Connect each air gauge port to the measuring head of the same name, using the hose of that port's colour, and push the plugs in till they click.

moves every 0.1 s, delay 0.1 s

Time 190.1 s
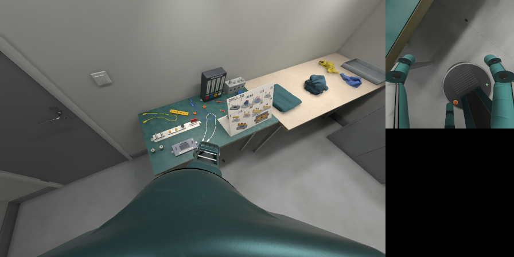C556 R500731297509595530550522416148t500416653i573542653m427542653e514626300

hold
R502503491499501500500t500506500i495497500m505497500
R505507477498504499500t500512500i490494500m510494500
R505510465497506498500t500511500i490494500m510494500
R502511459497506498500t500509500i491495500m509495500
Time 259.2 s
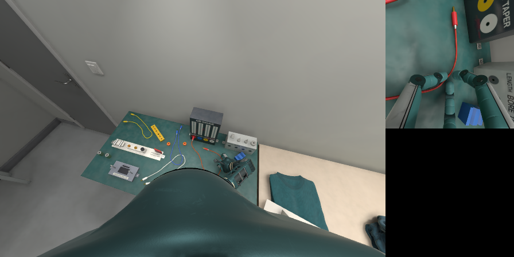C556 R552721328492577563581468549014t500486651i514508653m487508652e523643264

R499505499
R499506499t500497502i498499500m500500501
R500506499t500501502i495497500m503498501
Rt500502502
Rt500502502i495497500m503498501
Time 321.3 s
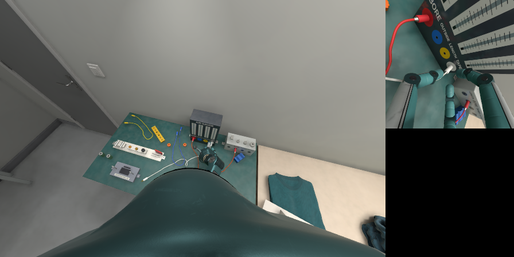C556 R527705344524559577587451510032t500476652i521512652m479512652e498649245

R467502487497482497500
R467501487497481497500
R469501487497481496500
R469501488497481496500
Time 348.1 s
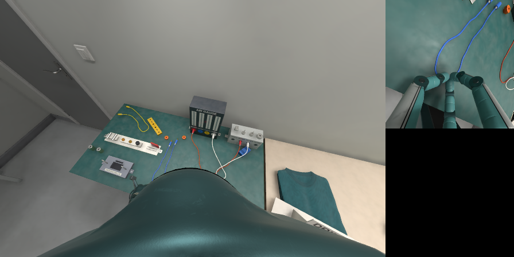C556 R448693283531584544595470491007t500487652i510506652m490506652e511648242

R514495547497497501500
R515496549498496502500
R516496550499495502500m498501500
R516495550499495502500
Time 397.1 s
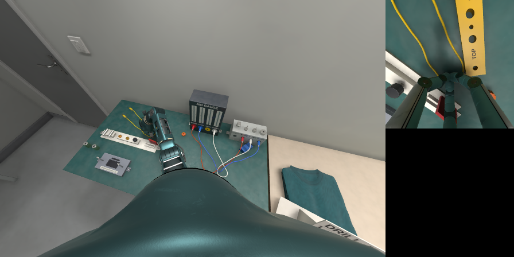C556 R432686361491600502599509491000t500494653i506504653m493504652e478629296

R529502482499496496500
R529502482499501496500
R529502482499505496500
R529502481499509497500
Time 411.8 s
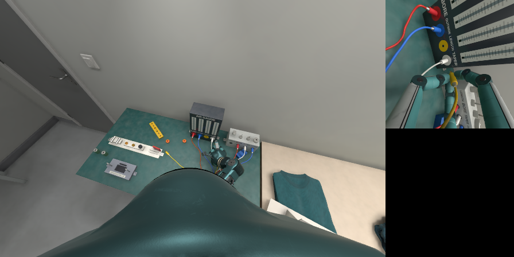C556 R540689339508546588578442523005t500492648i516509651m495503648e501649248

R540521498505516500500t500513492i479484484m518489485
R532522498504514499500t500516490i476482481m521488482
R525518499504511499500i476482482
R515512499502507500500i476482482
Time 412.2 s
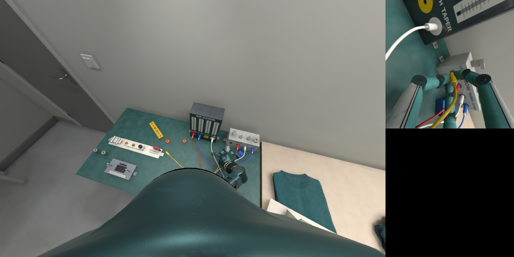C556 R558697338529539588581441499004t500492648i516509651m495503648e504649249

R506506499t500514492i479484485m518490485
R501501500500501500500t500509495i485487490m513493491
R500500500i485487490
Ri485487491
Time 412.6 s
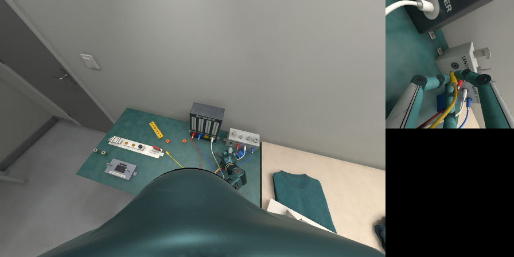C556 R563700338535537586580441493005t500492648i516509651m495503648e505649250

Ri485487490
Ri485487490
R500500502503501500500i485487490
R500501504509502501500i485487490
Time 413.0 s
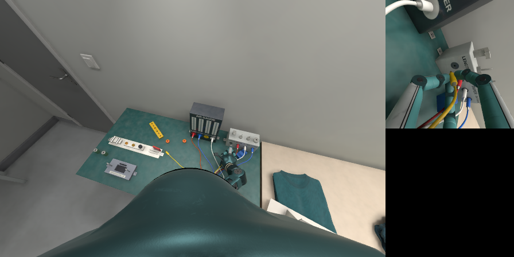C556 R563700338535537586580441492005t500492648i516510651m495503648e505649250

R500502505513503501500t500509495i485487490
R501503505515504501500i485487490
R501503505515504501500t500511495i480488488m514492490
R501503505514503502500
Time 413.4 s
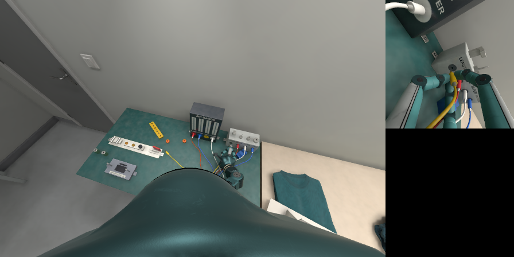C556 R563700340538522590580444479005t500492648i516510651m495503648e506648251

R501503505510502501500m515492490
R502501505505501500500i479488487
R501500505
Rt500512494m516491489
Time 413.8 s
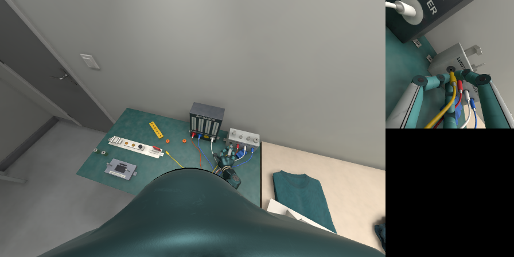C556 R563701342541509591580449468005t500492649i516509651m495503648e510648254

R499500500500500500500
hold
R500500500
hold
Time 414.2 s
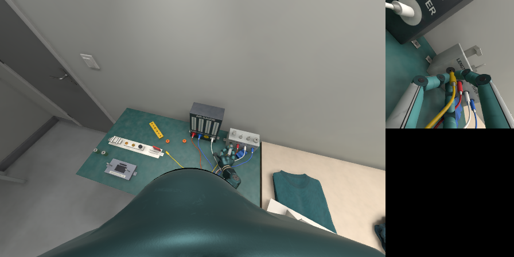C556 R563701343541509591580449468005t500492649i516509651m495503649e511648254

R500501500
R500502500
R500502501
R500501502
R501500502
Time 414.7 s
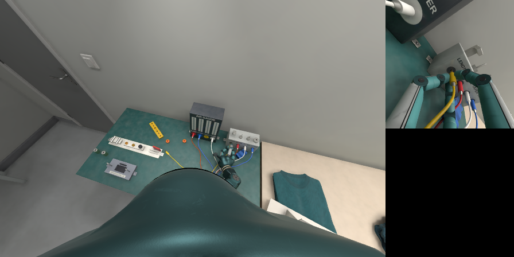C556 R564702343541509591580449468005t500492649i516509651m495503649e511647254

R501500503
R501500504
R501500504
R501500503
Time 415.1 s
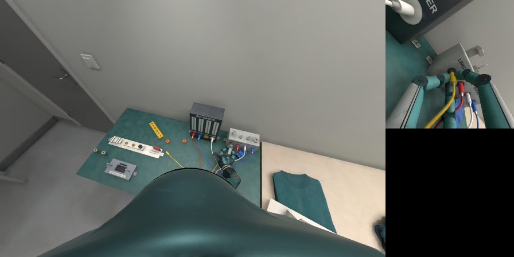C556 R564702344541509591580449468005t500492649i516509651m495503649e512647255

Rt500515491i476486484m519489485
Rt500517489i473484481m522488482
Rt500519488i470483479m524486480
hold
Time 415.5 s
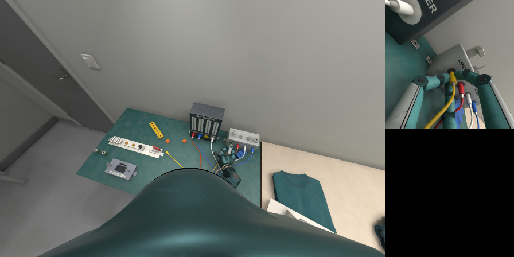C556 R564702345542509591580449468004t500492649i516509651m495503649e512647256

R501500502501500500500t500523484i466480473m528484474
R501501503502500500500t500524483i465480472m529483473
R502502504503500499500m529483472
R502502506
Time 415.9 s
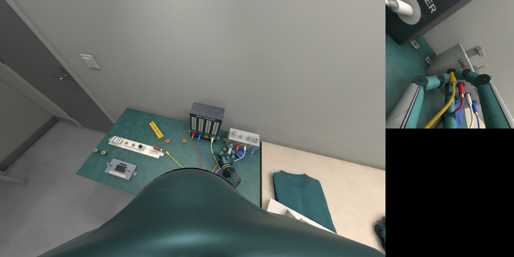C556 R564702345542507591580450467004t500493649i516509651m496502649e513647257

R503501508
R503501509500499500500
R503501509
R503500510
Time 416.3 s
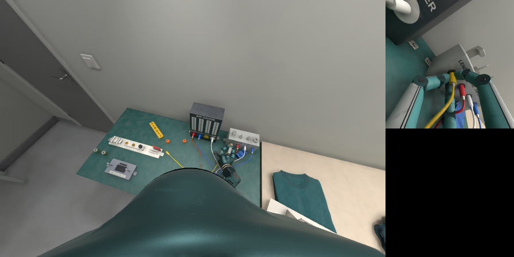C556 R565702347541505591580450466004t500493649i516509651m496502648e516646259

R503500511i465480472
hold
hold
hold
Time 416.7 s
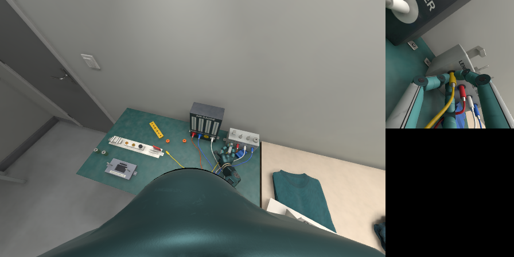C556 R565702348541505591580450466004t500493649i516509650m496502648e518645261

hold
R502500510
R503500511
hold
R503500512
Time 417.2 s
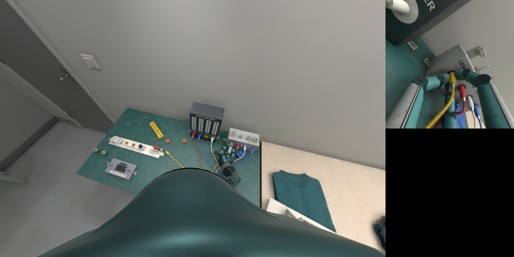C556 R565702348541505591580450466003t500493649i516509650m496502648e518645262

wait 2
R502500510t500521485i468482476m526485476
R502499507t500508494i480488489m512493490
R501499505t500492501i496498499m494504501
R500499503t500487504i502501502m487508504
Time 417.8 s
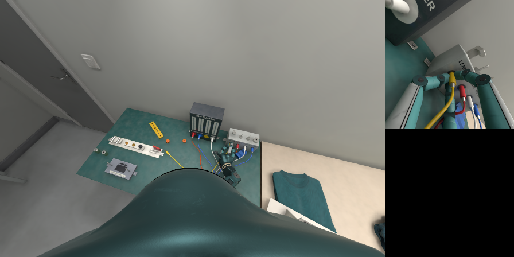C556 R565702347541505591580450466005t500492649i516509650m495503649e517645261

R500499502t500486505i503502503m485509505
R499501501498500500500t500488504m487507504
R499500500494499502500t500489503i504502502m490505502
R499499499489497504500t500491503i504502502
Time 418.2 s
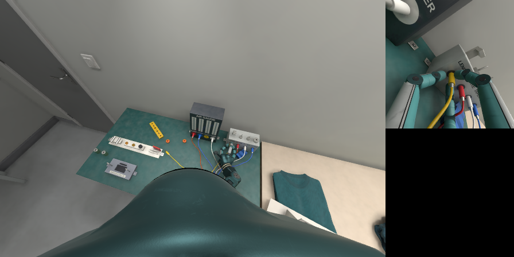C556 R565702346541507591580450468024t500480652i517510652m481511653e516646259

R499498497486497505500t500494502
R499498494485497505500t500502500m498501500
R499498493485497506500t500505499m499500500
R499498492485497506500i499500500m501499500
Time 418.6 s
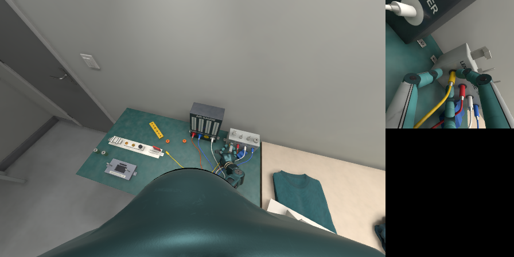C556 R564702344535528589585451482033t500475654i520511654m477513653e511647255

R499498493485497505500t500503499i498499499m504498499
R499498494485497505500m504497499
R499498496485497505500
R499498496486497505500m502499500
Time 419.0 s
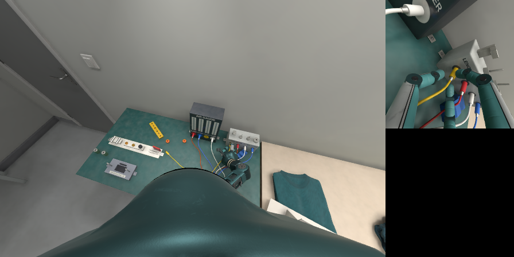C556 R563701342529547583589455494028t500479653i519511653m480512653e511647255

R499499498491498504500i498499499
hold
Ri497498499
Ri496498498
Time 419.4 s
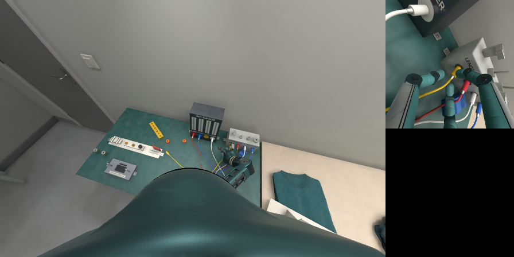C556 R563701340524559577592460502027t500479653i520512653m482511653e514647257

Rt500503500i497499499m503498500
R500500500t500505500i498499499m505497500
R501499500t500505500
Rt500505500m505497500
R501499501t500505500i499499500m505497500
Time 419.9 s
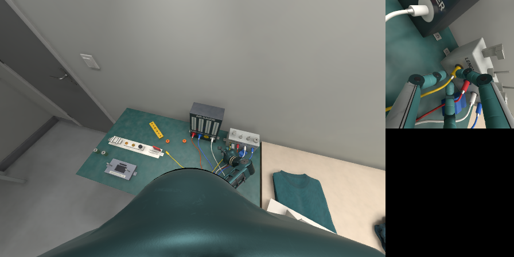C556 R563701340524559577592460502022t500482653i520511653m485509653e514647257

Rt500505500m505497500
Rt500505500m505497500
Rt500505500m505497500
R500500500t500505500m505497500
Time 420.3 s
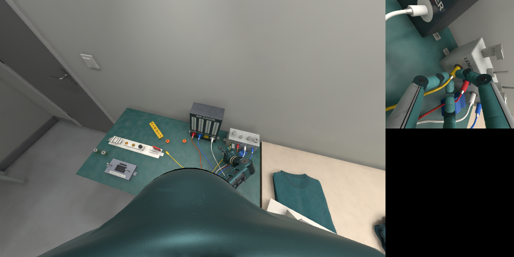C556 R563701340524559577592460502013t500489653i519511653m490506653e514647257

Rt500504498i494497498m505497497
Rt500509495i487492495m511493493
R501500502t500513493i481489491m516491489
R501501504t500515492i480488489m518490487
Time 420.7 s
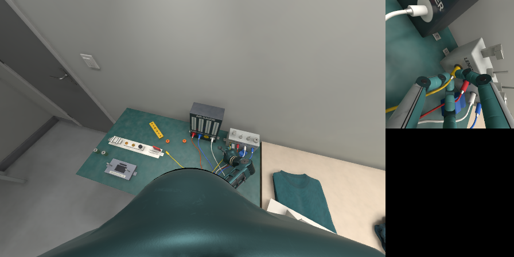C556 R563701340524559577592460502007t500492652i518511653m494503653e514647257

R501502506t500516491i478487488m520489486
R502503507t500517490i476486486m522488484
R503504509t500519488i474485484m523487482
R503504511
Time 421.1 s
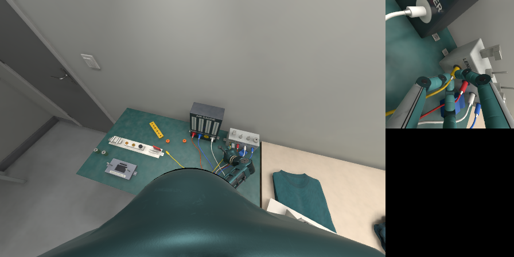C556 R563700342524558578591460502005t500493652i518510652m495503652e515646259

R503504512
R504505513
hold
hold
